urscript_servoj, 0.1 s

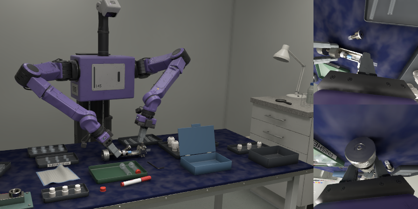R joints 97 50 49 112 -79 -21 -33, 460 -105 31, 19 58 -79, -98 11 -16, 46. L joints 112 23 46 107 -55 -45 68, 438 41 72, -3 -27 -96, 12 96 -27, 0. Torso joints 734. Base. Camera 1860 -752 581, -83 52 -20, 52 85 4
servoj([1.6845, 0.8785, 0.8486, 1.9509, -1.3738, -0.3613, -0.5675]) # right
rq_move(130) # right
servoj([1.9584, 0.4024, 0.7997, 1.8664, -0.9545, -0.7772, 1.1899]) # left
rq_move(255) # left
set_torso([0.734])
set_base([0.000, 0.000, 0.0000])

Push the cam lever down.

servoj([1.6804, 0.8758, 0.8489, 1.9467, -1.3784, -0.3544, -0.5677]) # right
rq_move(157) # right
servoj([2.0308, 0.1934, 0.7815, 1.7924, -0.8859, -0.9277, 1.3581]) # left
rq_move(254) # left
set_base([0.000, 0.000, -0.0005])
